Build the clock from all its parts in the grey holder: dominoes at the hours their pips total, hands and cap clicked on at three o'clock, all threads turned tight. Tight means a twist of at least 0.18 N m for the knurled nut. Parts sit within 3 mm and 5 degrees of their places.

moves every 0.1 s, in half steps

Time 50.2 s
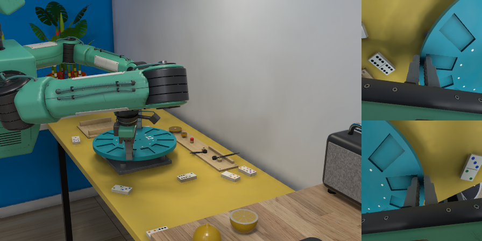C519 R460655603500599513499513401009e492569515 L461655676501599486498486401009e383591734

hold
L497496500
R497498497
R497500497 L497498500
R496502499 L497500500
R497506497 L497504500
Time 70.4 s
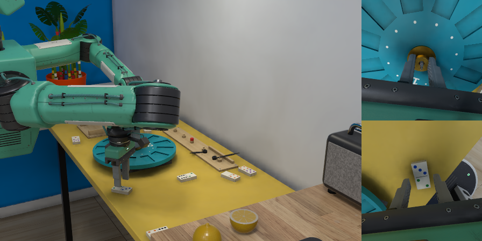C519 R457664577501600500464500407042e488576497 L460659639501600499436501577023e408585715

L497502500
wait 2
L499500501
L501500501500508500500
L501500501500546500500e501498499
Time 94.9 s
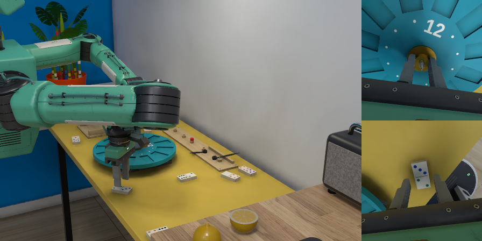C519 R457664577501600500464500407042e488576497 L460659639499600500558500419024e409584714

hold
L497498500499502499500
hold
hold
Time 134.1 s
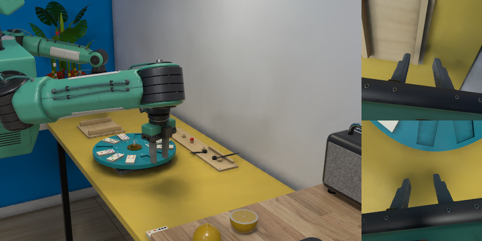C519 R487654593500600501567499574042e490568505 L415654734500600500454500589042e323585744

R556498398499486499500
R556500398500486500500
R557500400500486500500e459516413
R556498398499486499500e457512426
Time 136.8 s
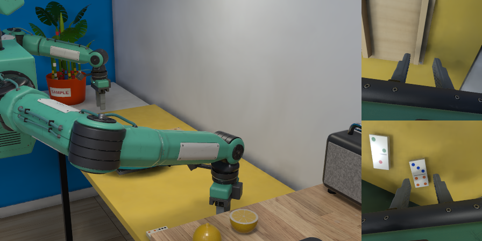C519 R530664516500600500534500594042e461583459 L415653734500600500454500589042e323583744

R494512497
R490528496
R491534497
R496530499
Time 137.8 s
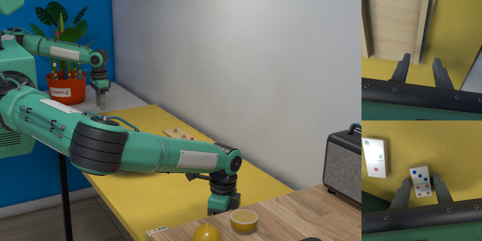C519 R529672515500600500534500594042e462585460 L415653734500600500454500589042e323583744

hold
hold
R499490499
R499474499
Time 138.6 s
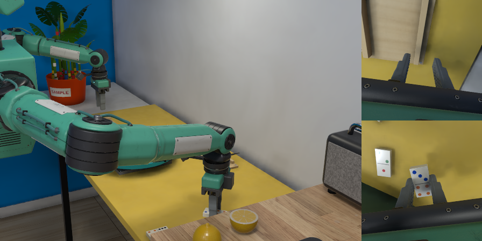C519 R524658522500600500532500595029e460584458 L415653734500600500454500589042e323583744

R449430565500494500500
R439448575501494501500
R432470582501494501500e523480522
R431486586500494500500
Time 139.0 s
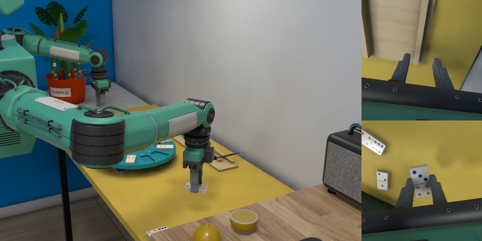C519 R511648538500600500528500596029e462581460 L415653734500600500454500589042e323583744

R430494588500494500500
R430500588501494501500
R430500588501494501500e546480553
R430500588501494501500e549474561
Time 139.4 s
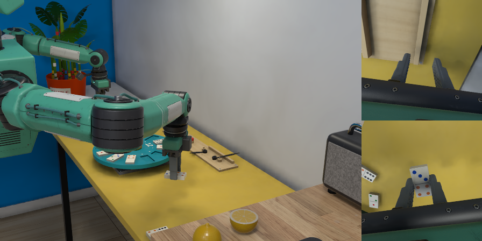C519 R497648557500600500523500597029e470577468 L415653734500600500454500589042e323583744

R430498588500494500500e551474565
R430498588500492500500e552476578
R430498588501492501500e551480585
R430498588501494501500e550480592
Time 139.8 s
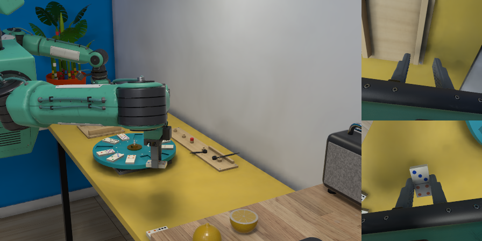C519 R482648576500600499518500598029e481572484 L415653734500600500454500589042e323583744

R431498586501494501500e546482600
R431498586503494500500e540482605
R430500588501494499500
R430498588500494500500
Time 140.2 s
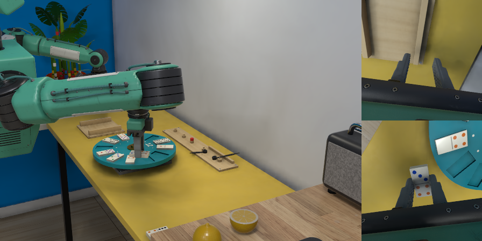C519 R468648596501600500514500599029e490568507 L415653734500600500454500589042e323583744

R431498586501494501500
R430498585501494501500e515492620
R430498585500494500500e508490624
R431498586500494500500e500496624
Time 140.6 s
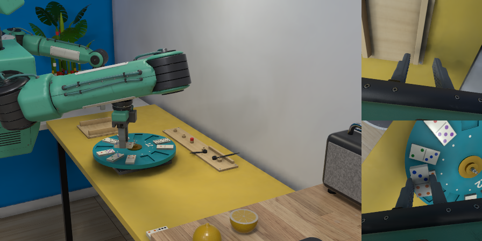C519 R453648614501600499510501600029e494566534 L415653734500600500454500589042e323583744

R431502586501494501500e493502620
R431506586503494500500
R435516579503494500500
R443534570503492500500
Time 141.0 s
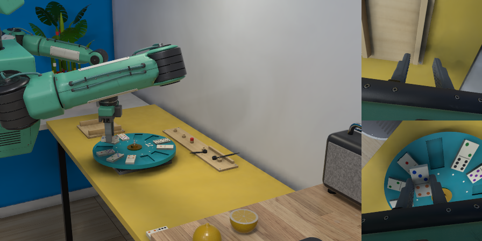C519 R439651633501600500505500600029e491567559 L415654734500600500454500589042e323583744

R454544556
R468540536500496500500
R483526517
R493512504
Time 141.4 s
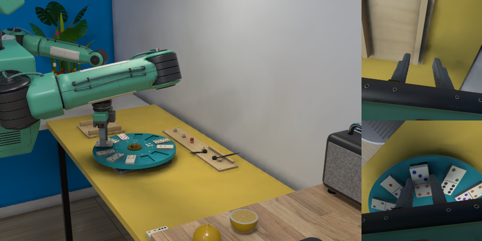C519 R434658640501600500502500600029e488573572 L415654734500600500454500589042e323583744

R499502499
hold
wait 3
R501498496
hold
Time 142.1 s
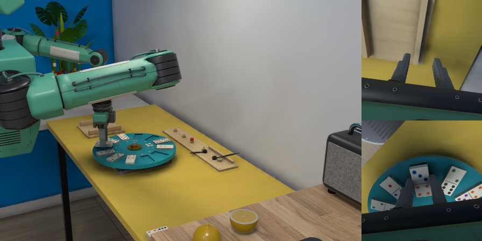C519 R434658640501600500502500600029e488573572 L415654734500600500454500589042e323583744

hold
hold
R500504497
R500510497
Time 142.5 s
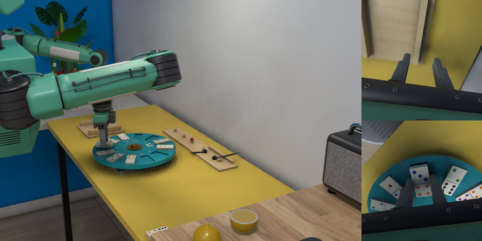C519 R434659640501600500502500600029e488574572 L415654734500600500454500589042e323583744

R497510497
R497508497
hold
R500502497
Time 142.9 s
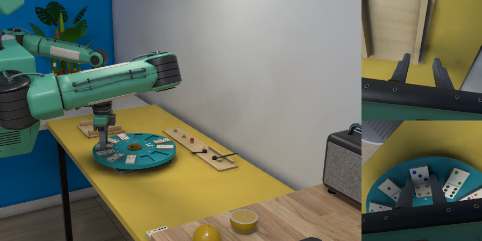C519 R434661640501600500502500600029e488575572 L415654734500600500454500589042e323583744

hold
hold
R499498499500500500513
hold
hold
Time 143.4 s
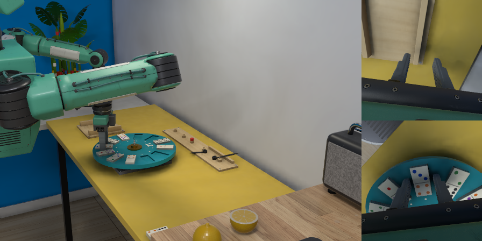C519 R434661640501600500502500600042e488575572 L415654734500600500454500589042e323583744

R500500497
R500496497
R500482497e499484499
R501468493
R512466467501496499500
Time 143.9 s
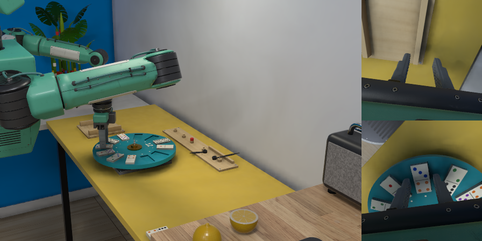C519 R434659640501600500502500600042e488572572 L415654734500600500454500589042e323583744

R526472439500492500500
R539482416500490500500
R542492404500490500500
R543498400500490500500e520490386
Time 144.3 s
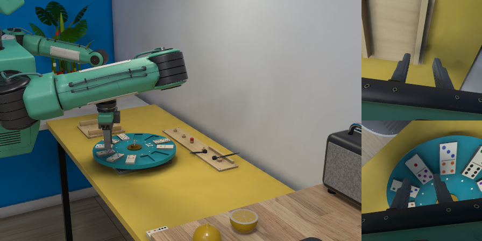C519 R441654624501600500496500600042e493569554 L415653734500600500454500589042e323583744

R543498400500490500500
R543498400500488500500
R543498400500488500500
R545500399497488500500e490502374
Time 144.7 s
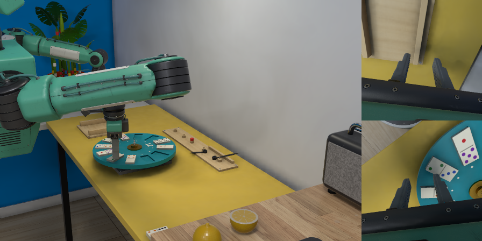C519 R450654603500600501487499599042e494569527 L415653734500600500454500589042e323583744

R545500399499490499500e479498372
R543498400500490500500
R543498400500490500500
R543498400499488499500
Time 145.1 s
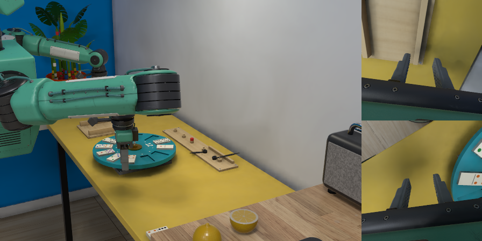C519 R459654582500600501479499598042e487570498 L415653734500600500454500589042e323584744

R545500402499488499500
R545500402499490499500e430522377
R543498400497490500500e423526387
R543498400499488499500e414534396
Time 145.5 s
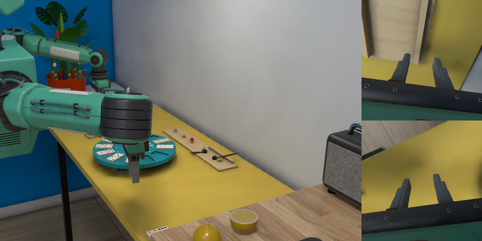C519 R469654561500600501471499596042e472576471 L415653734500600500454500589042e323583744

R545500402500488500500e409546404
R545498402500490500500e406552413
R546500400499490499500
R545506402499488499500
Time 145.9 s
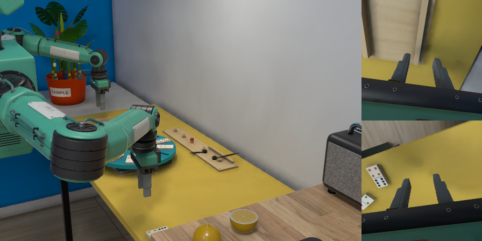C519 R478654539500600501464499593042e451586451 L415653734500600500454500589042e323583744

R545516404499488499500
R541528411499490499500
R534538424499490499500
R526536444499492499500
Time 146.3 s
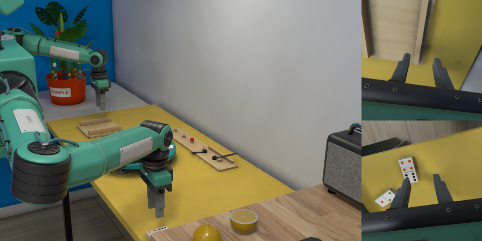C519 R486660521500600501456499590042e437592443 L415653734500600500454500589042e323583744

R516528463499494499500
R507516481
hold
hold
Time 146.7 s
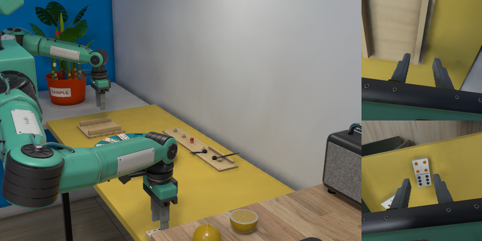C519 R488664516500600500454500589042e434592442 L415653734500600500454500589042e323583744

hold
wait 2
R499498501
R497498503
hold
